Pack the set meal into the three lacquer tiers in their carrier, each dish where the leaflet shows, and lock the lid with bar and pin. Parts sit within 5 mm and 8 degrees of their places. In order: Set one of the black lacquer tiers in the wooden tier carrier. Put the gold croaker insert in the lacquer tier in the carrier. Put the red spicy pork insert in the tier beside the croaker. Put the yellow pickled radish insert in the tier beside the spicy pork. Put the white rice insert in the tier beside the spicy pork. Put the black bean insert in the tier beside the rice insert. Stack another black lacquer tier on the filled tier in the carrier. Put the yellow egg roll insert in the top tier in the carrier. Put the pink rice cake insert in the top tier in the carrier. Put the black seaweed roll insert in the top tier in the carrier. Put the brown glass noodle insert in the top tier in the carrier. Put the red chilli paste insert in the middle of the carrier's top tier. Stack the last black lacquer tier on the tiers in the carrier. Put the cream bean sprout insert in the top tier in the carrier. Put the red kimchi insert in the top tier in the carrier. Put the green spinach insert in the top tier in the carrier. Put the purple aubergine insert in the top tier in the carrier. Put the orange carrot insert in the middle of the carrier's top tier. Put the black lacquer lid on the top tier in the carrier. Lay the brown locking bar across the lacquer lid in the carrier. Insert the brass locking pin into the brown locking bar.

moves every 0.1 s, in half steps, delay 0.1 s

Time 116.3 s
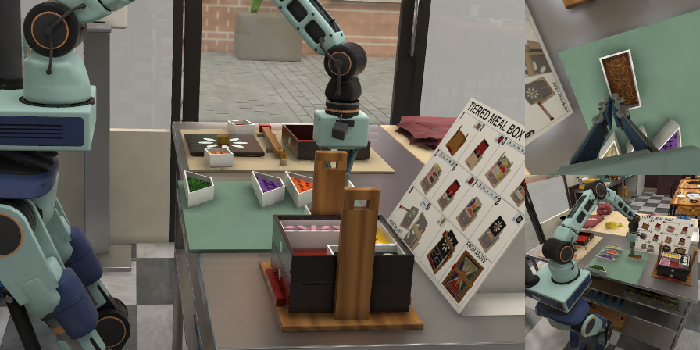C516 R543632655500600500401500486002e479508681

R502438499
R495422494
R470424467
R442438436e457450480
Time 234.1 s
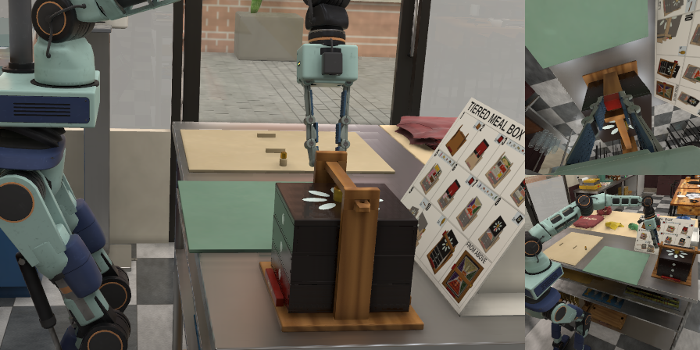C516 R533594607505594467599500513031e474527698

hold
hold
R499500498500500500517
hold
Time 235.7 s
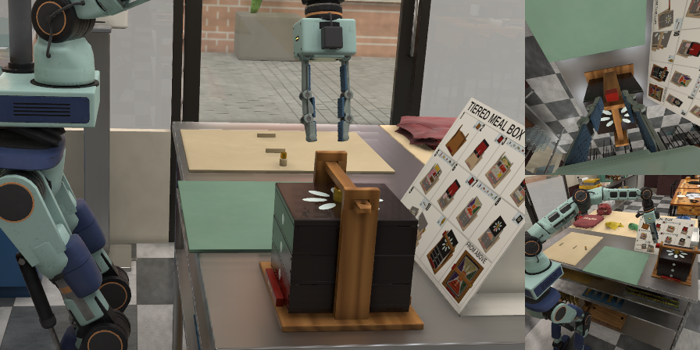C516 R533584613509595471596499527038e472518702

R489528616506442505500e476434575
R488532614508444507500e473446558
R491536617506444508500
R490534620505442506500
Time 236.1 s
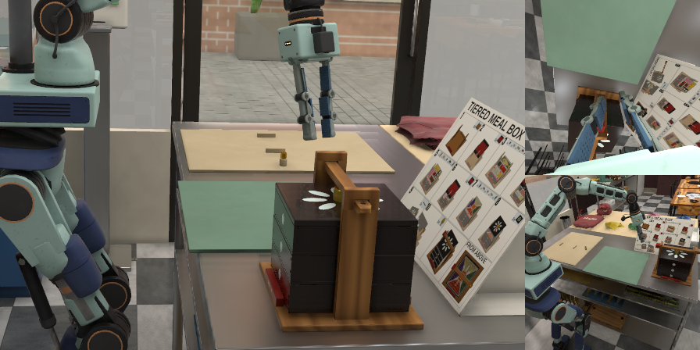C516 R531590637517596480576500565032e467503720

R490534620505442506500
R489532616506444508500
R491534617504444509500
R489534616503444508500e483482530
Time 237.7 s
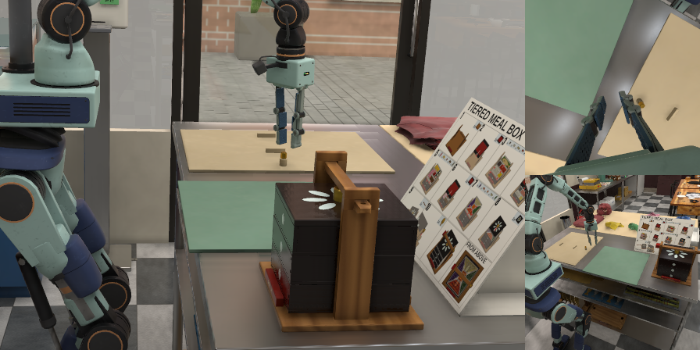C516 R523620739503600503424501565032e456492751

R493524580497462502500
R495516554498474501500
R498508524500486500500
R499502508500494500500
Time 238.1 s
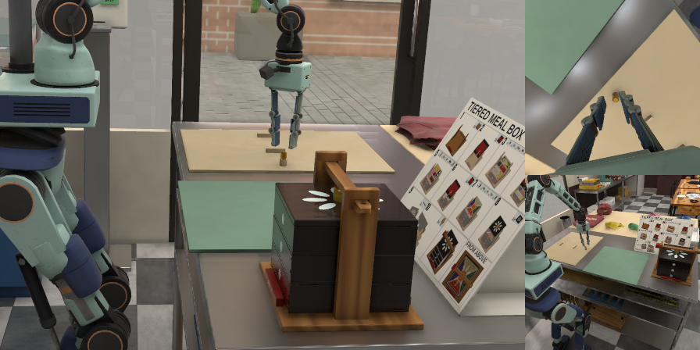C516 R521625757500600500409500541032e457495758

hold
hold
hold
R500506500
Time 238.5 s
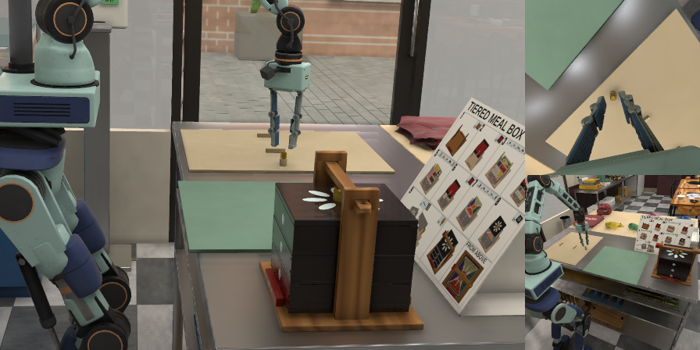C516 R521626758500600500408500538032e457496759

R500516500
R499524498
R499526498
R500522500
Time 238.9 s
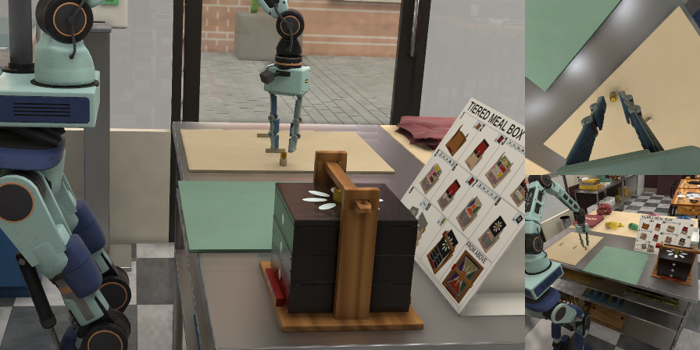C516 R521629758500600500408500538032e458497759

R500518500
R500510500
R500504500
hold
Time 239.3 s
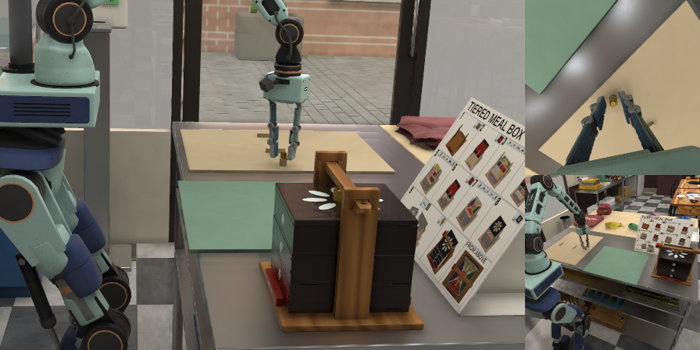C516 R521633757500600500408500538032e460499759

R500500500500500500474
hold
hold
hold
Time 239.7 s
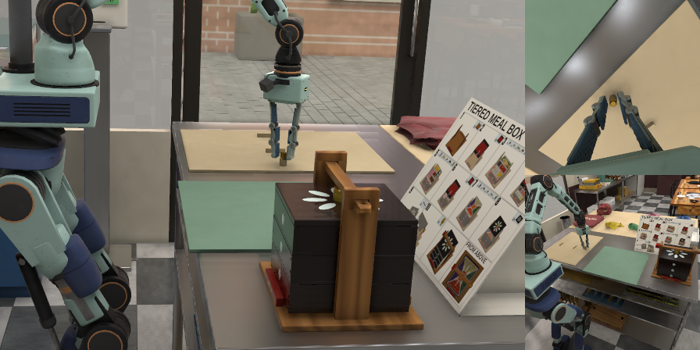C516 R521633757500600500408500538020e460499759

hold
hold
R500494500
R500484500
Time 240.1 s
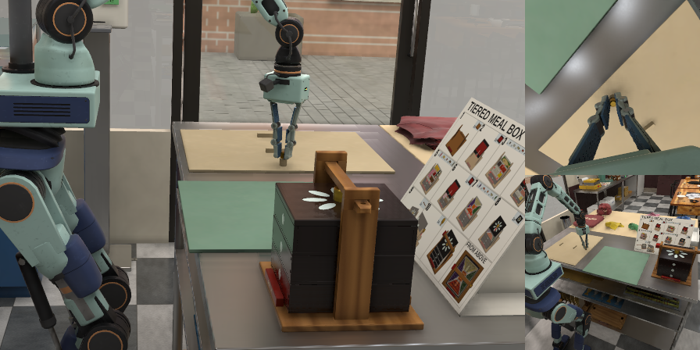C516 R521633757500600500408500538014e460499759

R500468500
R500450500e476476501
R500446500e476476501
R500460500e482482499
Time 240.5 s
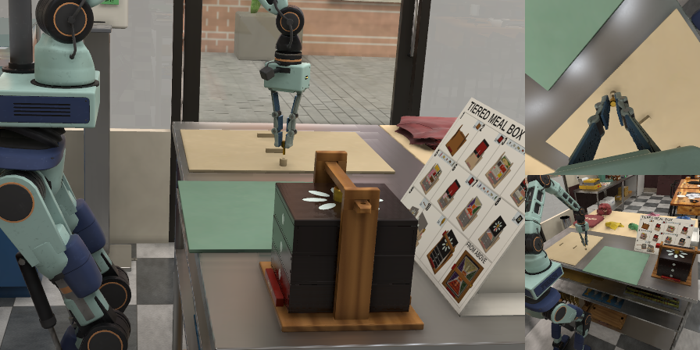C516 R521624758501600500408501538014e457496759

R502478499e490490497
Re497496500
hold
hold
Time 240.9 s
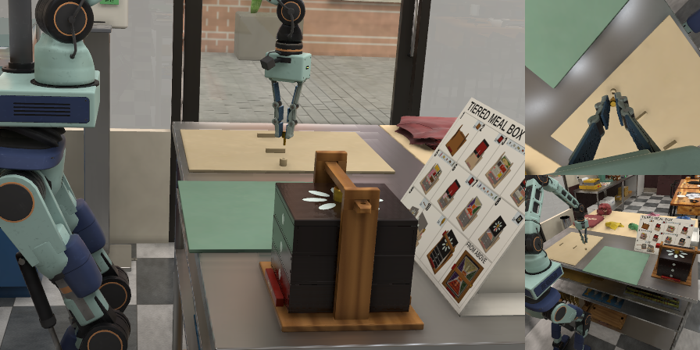C516 R521620757500600500408500538014e454493758

R500500500
hold
B500497500
B500493500
B500489500
B500487500
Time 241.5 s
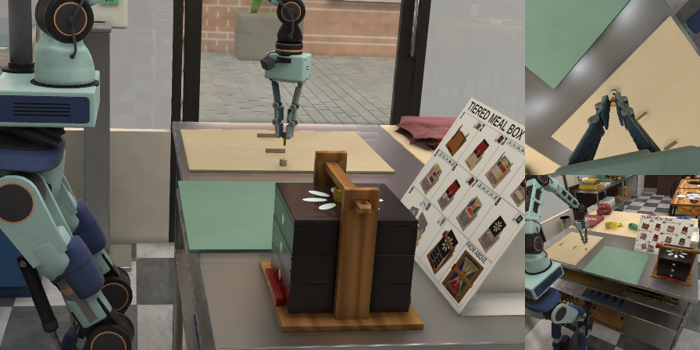C516 R521620756500600500408500538014e454493757

B500483500
B500480500
B500477500
B500474500
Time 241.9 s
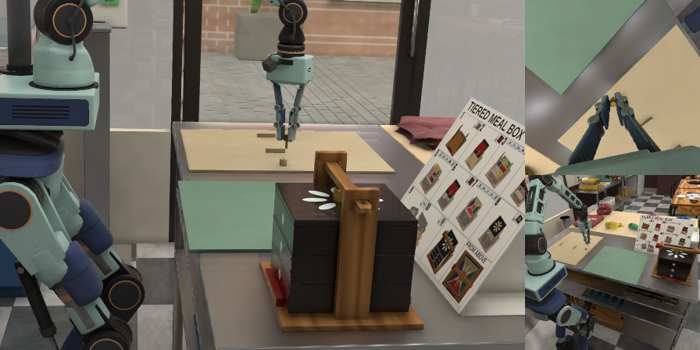C516 R522620749500600500408500538014e455493750

B500472501
B500470501
B500468500
B500465500
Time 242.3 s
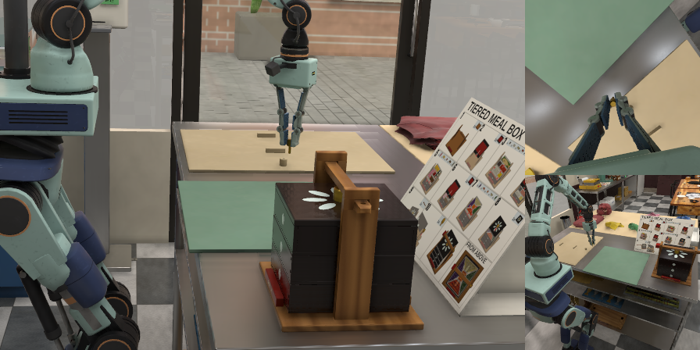C516 R523620737500600500408500538014e457493738

B500464500
B500463500
B500462500
B500461500
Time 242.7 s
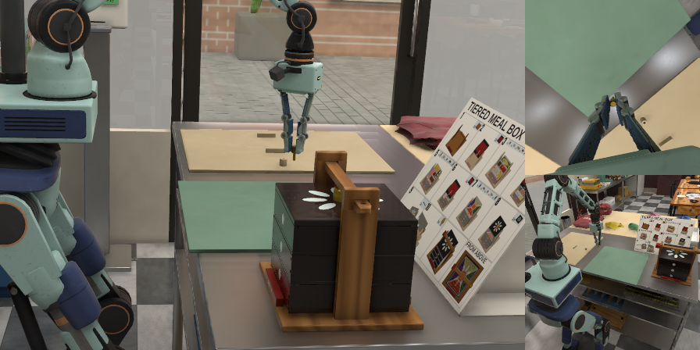C516 R526620722500600500408500538014e459493723

B500461501
B500461501
B500461500
B500462500
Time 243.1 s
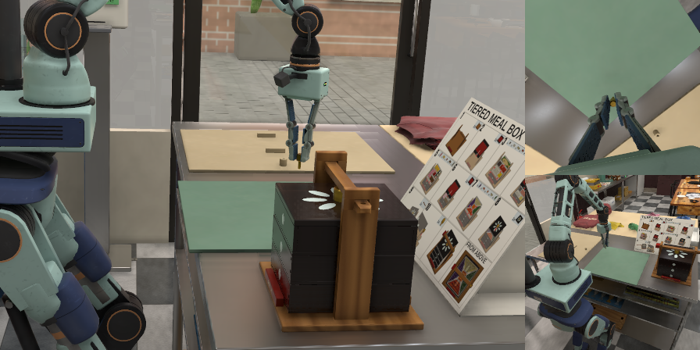C516 R528620705500600500407500538014e461493706

B500463500
B500465500
B500466500
B500468501
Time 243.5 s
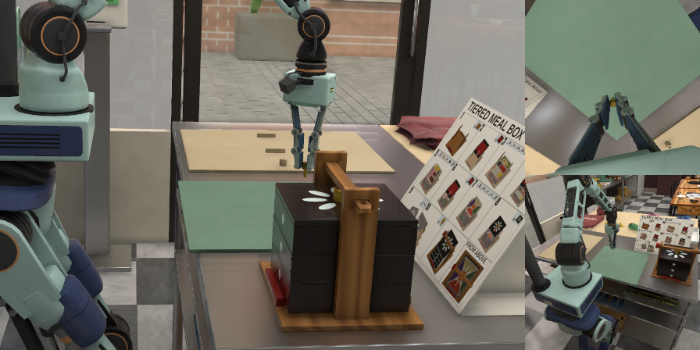C516 R530620689500600500407500538014e464493690

B500469501
B500472500
B500475500
B500478500
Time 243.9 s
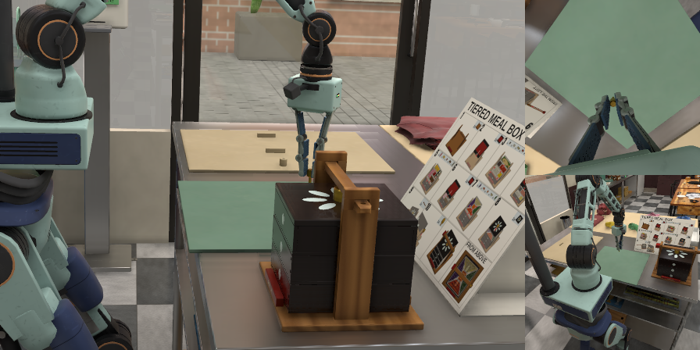C516 R532620676500600500407500538014e465493677

B500480500
B500483500
B500487500
B500491500
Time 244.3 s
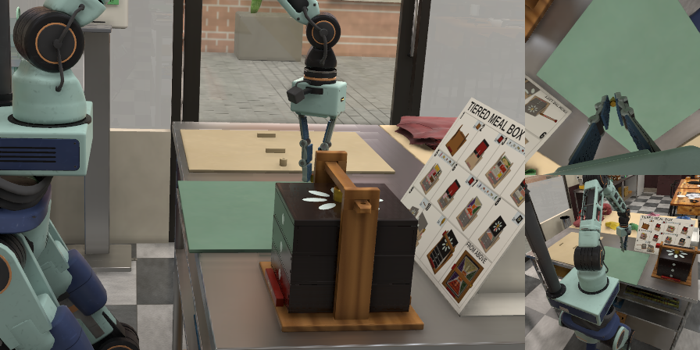C516 R533620667500600500407500538014e467493668

B500494500
hold
hold
hold
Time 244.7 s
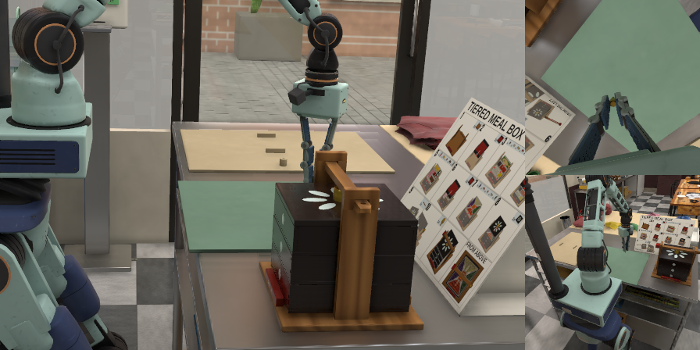C516 R534620664500600500407500538014e467493665

R504494489500498500500
R510484473500496500500
R518472447500494500500
R524460425500490500500
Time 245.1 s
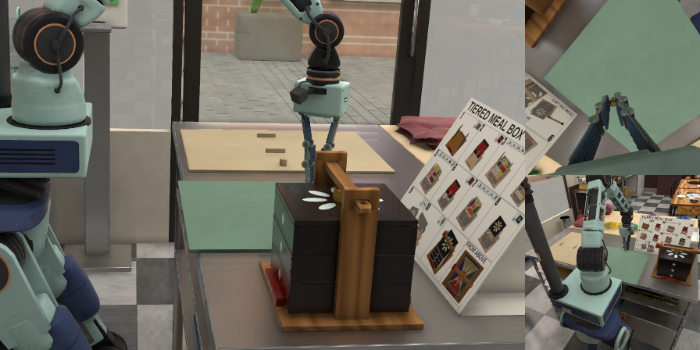C516 R535619662500600500407500536014e467492664

R529450406500488500500
R533444400500488500500
R535444396498486501500
R534444392498484501500e511502454
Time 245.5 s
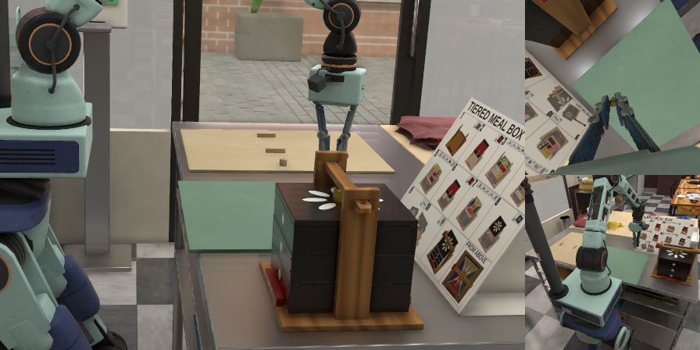C516 R540608643501600500404500529014e468490653

R534444392500486500500e512504456
R531444394500486500500
R528446391497486500500
R523450388499486498500
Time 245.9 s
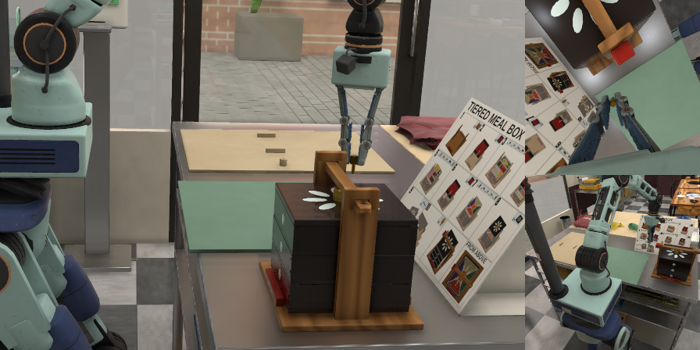C516 R547596620500600500402500518014e471491642

R513454385500486500500
R504458382500486500500
R497462382499486498500
R490464380499486498500
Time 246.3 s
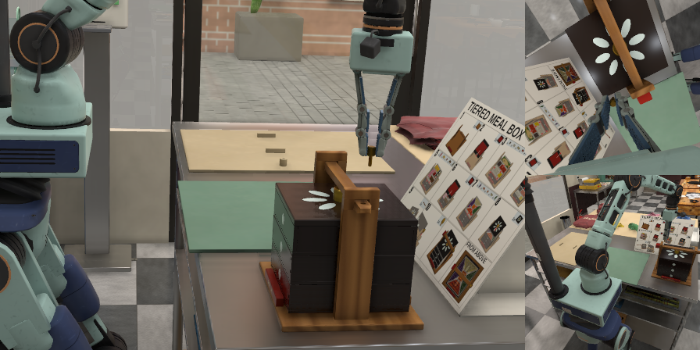C516 R551585595500600500400500507014e473494630

R484472379498488501500
R481478382498488501500e508528444
R479488383499488498500
R479498393499488498500
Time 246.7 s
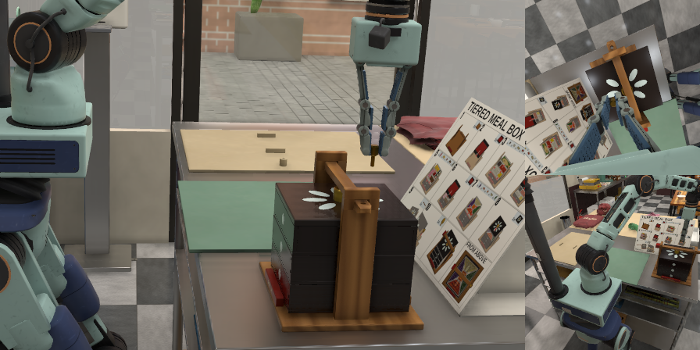C516 R547579569500600500400500497014e474499616

R481504409499490498500
R485508426500492500500
R489508448498494501500
R491508464497496500500
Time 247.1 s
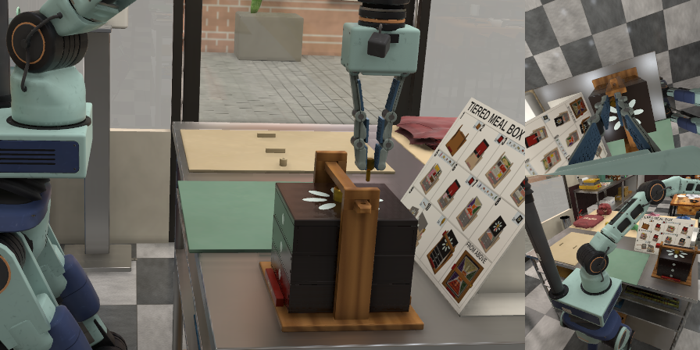C516 R543579549500600500401500489014e475505604

R495504484
hold
hold
hold
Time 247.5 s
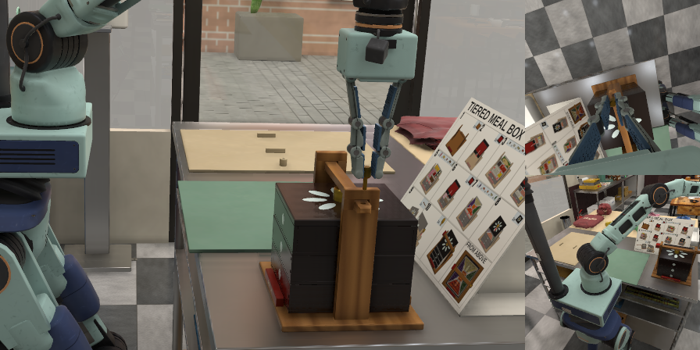C516 R542580544501600499401500487014e474507601

R501514502501500502500
R501526502
R501528502503500500500
R500518503
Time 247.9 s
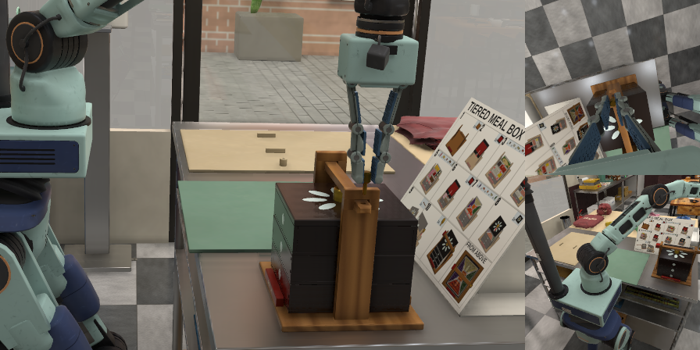C516 R542583544500600499401500487014e475508601

R498514501
R500514500
R502510499
R500504500
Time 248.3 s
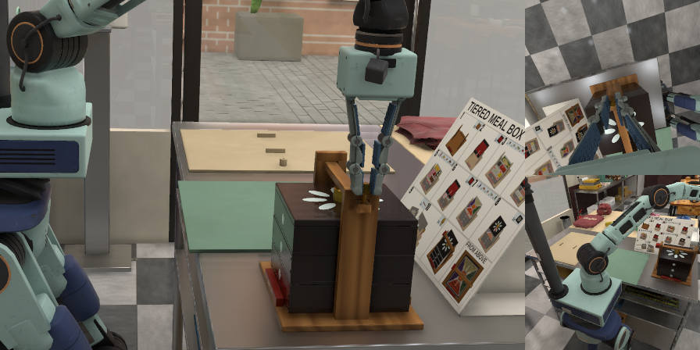C516 R542587544500600500401500487014e475509601

hold
hold
R501506502
R501514502
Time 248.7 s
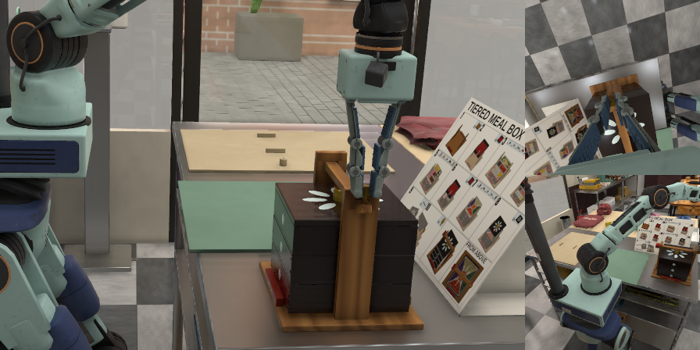C516 R542587544500600500401500487014e475509601

R500516500
R500514500
R500508500
hold
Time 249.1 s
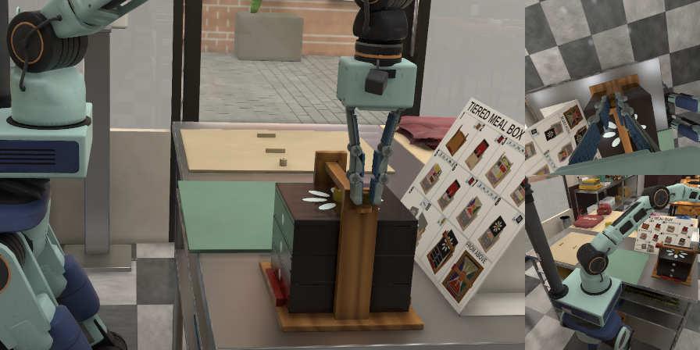C516 R542590544500600500401500487014e476509601

hold
R500506500500500500516
hold
hold
hold
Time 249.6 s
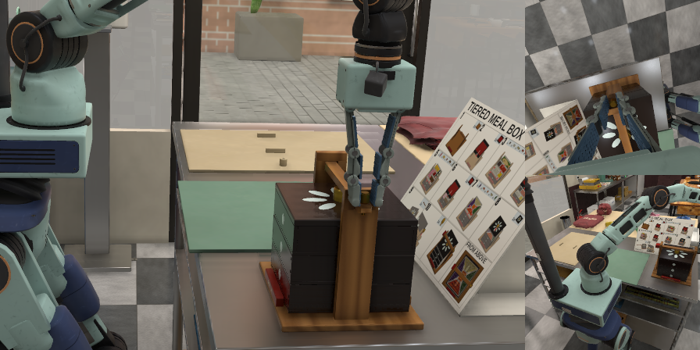C516 R542591544500600500401500487024e476509601

hold
hold
R500494500
R500482500
R498462497
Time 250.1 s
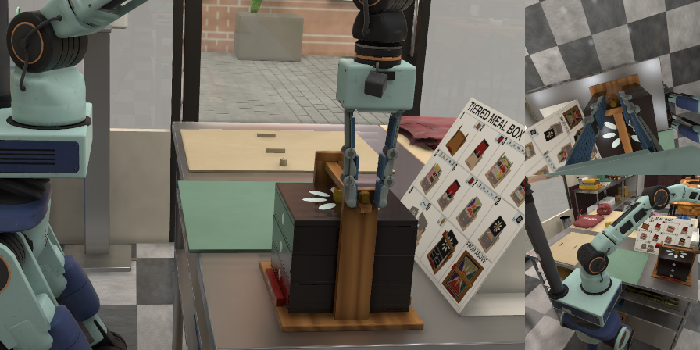C516 R542590545500600500401500487030e476509601

R494438492
R490424490500500500540
R486418488
R486430488
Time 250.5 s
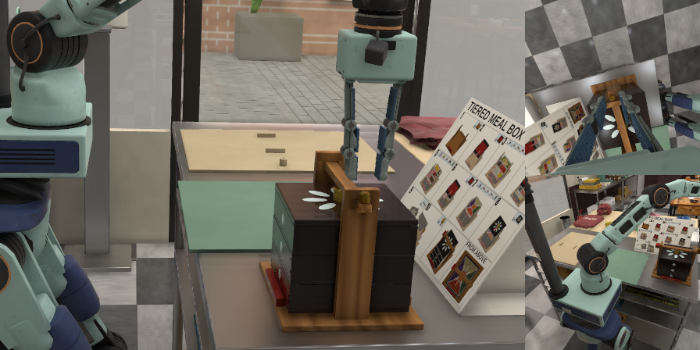C516 R541578543500600500401500487031e474507600

R491454492
R496476495
hold
hold
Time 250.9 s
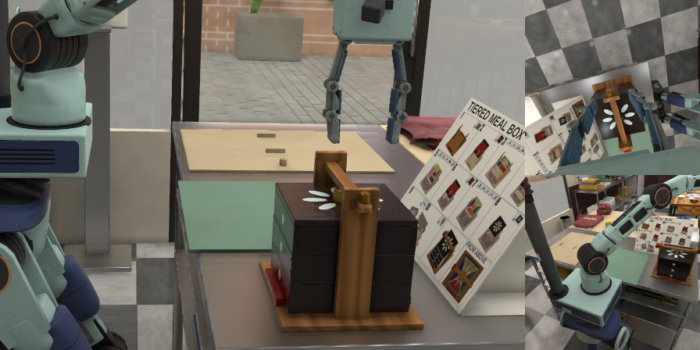C516 R539567541500600500401500487070e472507598

hold
hold
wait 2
R502500499
hold
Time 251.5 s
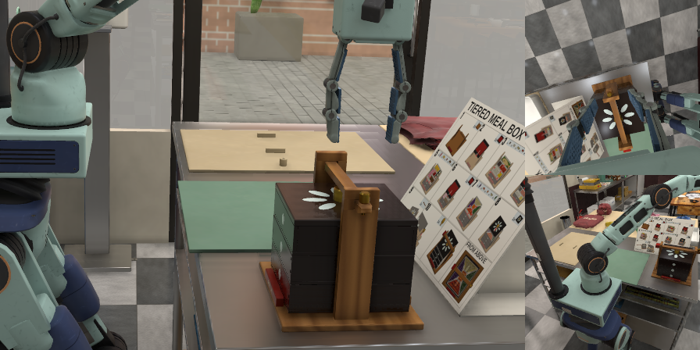C516 R539567541500600500401500487070e472507598

hold
hold
hold
hold
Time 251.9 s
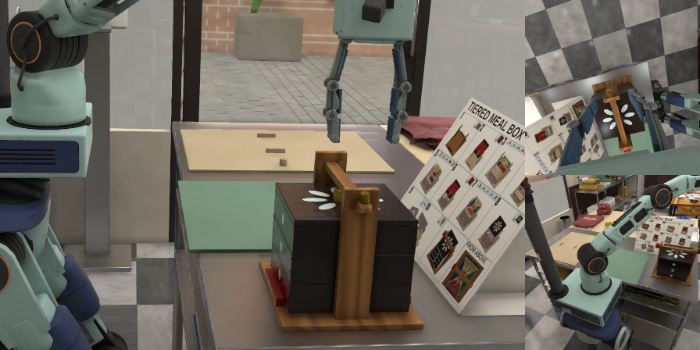C516 R539567541500600500401500487070e473508597

hold
hold
hold
hold
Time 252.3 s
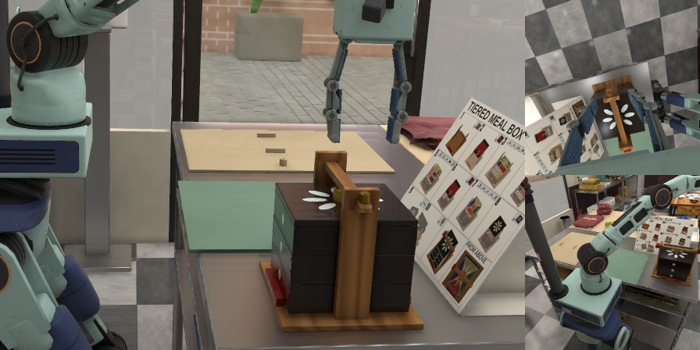C516 R539567541500600500401500487070e473507597

done
